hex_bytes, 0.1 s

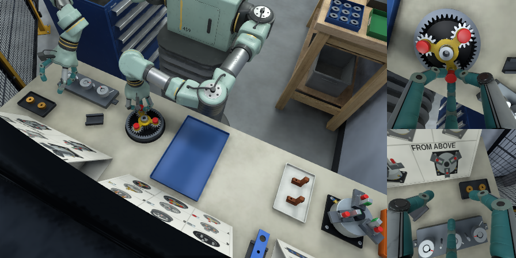R -462 736 635, -41 81 -42, -48 20 85, 77, tips 0 -47 147, 41 23 146, -40 23 147. L -158 817 600, 0 100 0, -78 0 -63, 17, tips 0 16 145, 15 -9 145, -14 -8 145. Base. Camera 896, 6 85 52, 100 -7 0

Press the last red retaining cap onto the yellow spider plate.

8008008008008008007468008008008008008008008008007F67FE800800800800FBE800800800800800800800800800800800800
